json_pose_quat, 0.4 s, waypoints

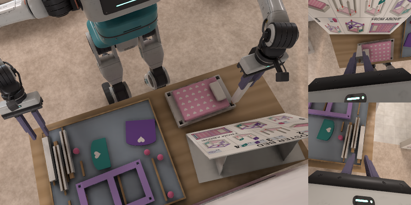R 406 -488 71, 50 -4 -87, -8 -100 0, 36. L 586 248 207, 0 0 -100, -7 -100 0, 22. Base. Camera 823 -191 963, -37 15 -92, 41 91 -1
{"right": {"position": [0.406, -0.488, 0.071], "rotation": [0.011, 0.965, -0.040, 0.258], "gripper": 0.036}, "left": {"position": [0.586, 0.248, 0.207], "rotation": [0.001, 0.999, -0.033, -0.002], "gripper": 0.022}, "base": [0.000, 0.000, 0.000]}

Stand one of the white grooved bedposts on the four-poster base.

{"right": {"rotation": [0.011, 0.965, -0.039, 0.258]}, "left": {"position": [0.587, 0.248, 0.200], "gripper": 0.000}}
